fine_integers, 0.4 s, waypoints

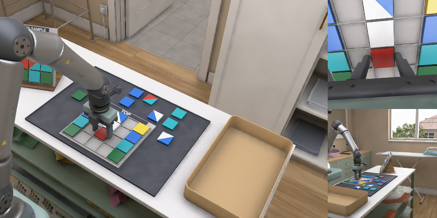R 470 4 892, 0 0 -100, 0 -100 0, 54. Base. Camera -135 -557 1818, 63 33 -70, 53 -85 7
46954,426,89191,31410,-71,49,5416,0,0,0

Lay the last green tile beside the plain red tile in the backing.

47192,992,90579,31430,-213,100,5416,-2,53,0
